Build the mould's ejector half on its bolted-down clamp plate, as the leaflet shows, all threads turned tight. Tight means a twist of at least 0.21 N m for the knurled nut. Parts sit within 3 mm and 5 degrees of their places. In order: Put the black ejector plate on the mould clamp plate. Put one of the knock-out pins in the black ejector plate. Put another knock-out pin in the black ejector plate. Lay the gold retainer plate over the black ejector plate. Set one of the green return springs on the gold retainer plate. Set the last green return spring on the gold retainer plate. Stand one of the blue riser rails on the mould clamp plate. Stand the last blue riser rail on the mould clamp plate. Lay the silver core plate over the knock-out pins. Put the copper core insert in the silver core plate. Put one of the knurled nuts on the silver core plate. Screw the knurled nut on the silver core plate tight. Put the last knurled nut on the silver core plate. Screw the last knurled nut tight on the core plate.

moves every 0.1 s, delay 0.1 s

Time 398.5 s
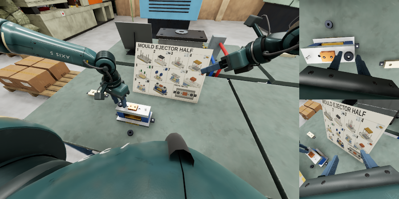C549 R561554342462571559584500554068e630534254 L467596327501600500413501549041e401509304 E513548

L500500500500500500460
hold
hold
hold
L499500501500507500500
L499500501500518500500
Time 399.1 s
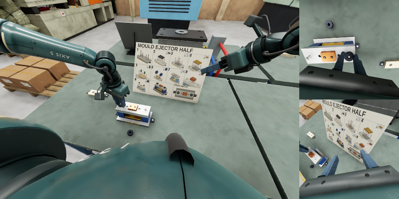C549 R561554342462571559584500554068e630534254 L467596327502600500414501550027e401509304 E513548

L499500500501524501500
L499500500501523501500
L499500500500518500500
L499500501500513500500
L499500501500508500500
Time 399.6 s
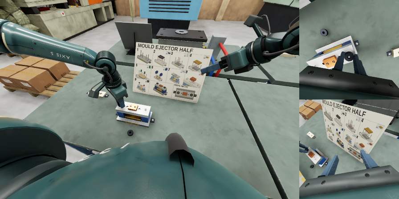C549 R561554342462571559584500554068e630534254 L467596327502600500437501577026e401510304 E513548

hold
hold
L499500501500502500516
hold
hold
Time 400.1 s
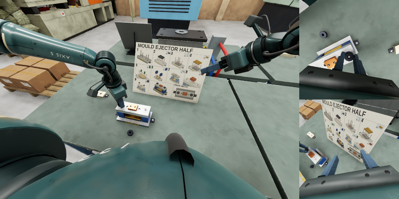C549 R561554342462571559584500554068e630534254 L467596327502600500440501580030e401510304 E513548

hold
hold
hold
L500500500500480500500
L500500500500459500500
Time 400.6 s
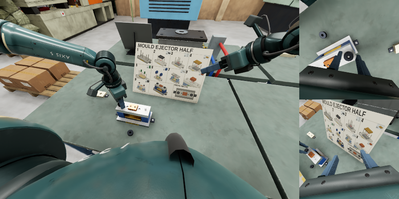C549 R561554342462571559584500554068e630534254 L467596327502600501431501573042e401509304 E513548

L500500499500453500500
L500500499499452500500
L500500500499452500500e503497500
L500500501500452500500
L500500500500452500500
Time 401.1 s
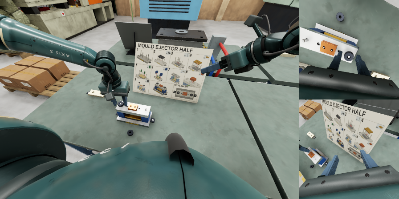C549 R561554342462571559584500554068e630534254 L467596327501600501401501490042e403506303 E513548

L500500500499452500500
L500500500499452500500e503495500
L500500500500452500500
L500500500500452500500
L500500500500452500500
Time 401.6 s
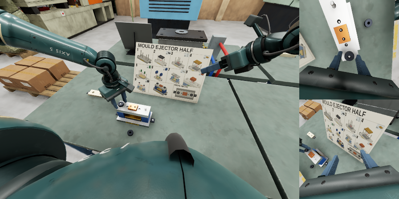C549 R561554342462571559584500554068e630534254 L467596327501600500448501415042e406503303 E513548

L501499500500452500500e504494499
L500498499500455500500
L500487500500473500500
L500474500
L500464500500499500500
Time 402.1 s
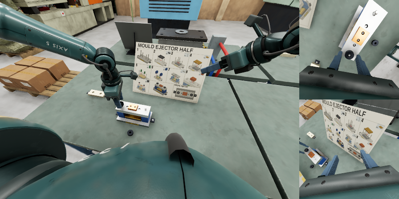C549 R561554342462571559584500554068e630534254 L467590327501600501506501400042e406498300 E513548

L500458500
L500463500
L500472500
L500486500
L500496500
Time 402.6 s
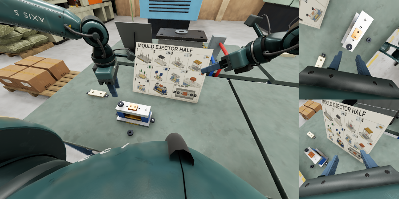C549 R561554342462571559584500554068e630534254 L467573327501600501506501400042e403493294 E513548

hold
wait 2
L499500501500499500500
L494499504501497500500
L488497507503495499500
L482495509504492499500
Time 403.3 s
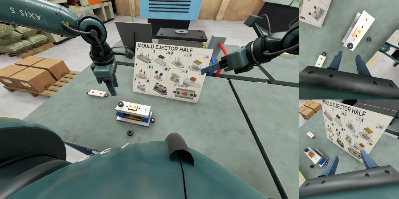C549 R561554342462571559584500554068e630534254 L464572329501600503511503401042e401493292 E513548

L477494511505490499500
L472494512507488499500
L468495513508485498500
L466496512508483497500
L466497511507483496500e475518476
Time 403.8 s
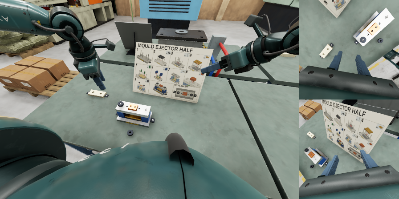C549 R561554342462571559584500554068e630534254 L448569335503599516536514408042e388500281 E513548

L468500509507483495500e476522476
L471503508508482494500e476529477
L475507507507483493500e478535480
L482510507506484491500e481540484
L492512508506485490500e485544490
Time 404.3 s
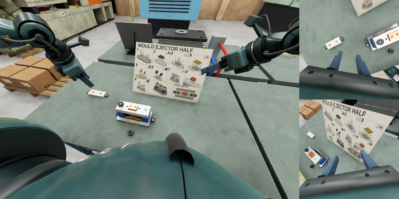C549 R561554342462571559584500554068e630534254 L433571340509595531566518427042e375518269 E513548

L501514508506487490500e490546496
L510514509505490489500e494546502
L520512510505492489500e499546508
L528509511505494490500e504543514
L534505511505496490500e510539520
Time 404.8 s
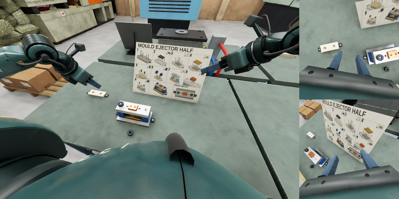C549 R561554342462571559584500554068e630534254 L440578345521588543581508442042e374543272 E513548

L539501511506498490500e513534522
L543498509506500491500e516530524
L544494508505501492500e519524527
L542491506505502493500e519518526
L539490504506503494500e518513523
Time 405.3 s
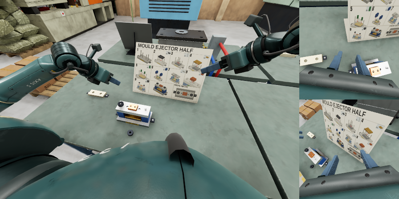C549 R561554342462571559584500554068e630534254 L463576350535578552582501443042e383558286 E513548

L535489502505503495500e517509521
L530490500504502496500e515505518
L524491500504502497500e513503514
L518493500503502498500e508502510
L511496499
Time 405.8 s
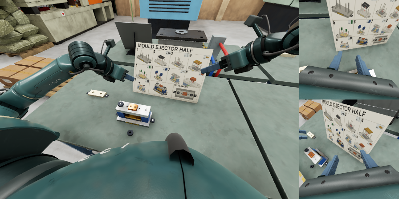C549 R561554342462571559584500554068e630534254 L478572351542571556580500439042e391562295 E513548

L505498499501500499500
hold
L499500501500500500500
hold
R500500500500500500480
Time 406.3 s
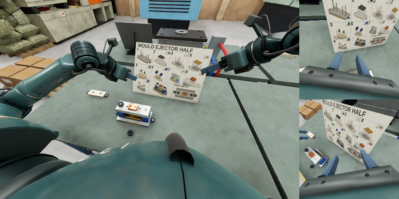C549 R561554342462571559584500554068e630534254 L480571351543571556579500439042e392562296 E513548

R493504496 L494500503500499500500
R482510489500498500500 L485500509500497500500
R472517483499497499500 L475500516500495500500
R464522479498497499500 L467501521500494500500
R461523477498496499500 L464501523500493500500
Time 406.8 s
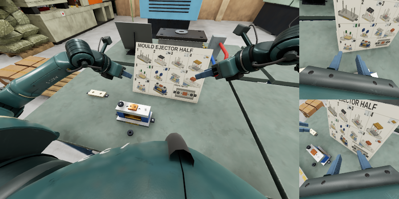C549 R550561335461572557582500557048e629536257 L469571357539571559583500445042e386559291 E513548

R460523476499496499500 L464500523500493500500
R460524475499496499500 L468500521500494500500
R461524476498496499500 L475500516500495500500
R460524476498496499500 L485501509
R460524476498496499500e479509528 L495500503500499500500
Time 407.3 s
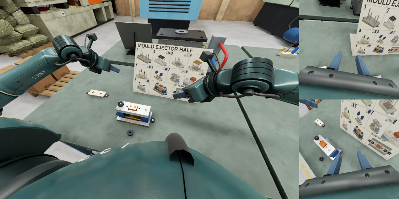C549 R528574322458575552578500563048e622541269 L454571366533571562588500453042e382555286 E513548

R461523476498496499500e475510529
R461523476498496499500e473512529
R461524476498496499500 L500500500
R460523477499496499500
R460523477499496499500
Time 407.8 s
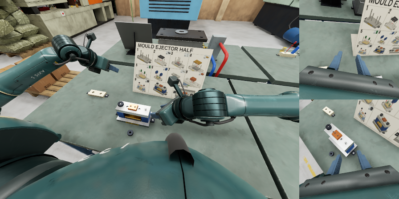C549 R505588309456577547573500569048e605549285 L454571367533571563589500454042e382555286 E513548

R461523476498496499500
R462523477498496499500
R464522479499496499500
R471521485499497499500e469515509
R482519494e480512503
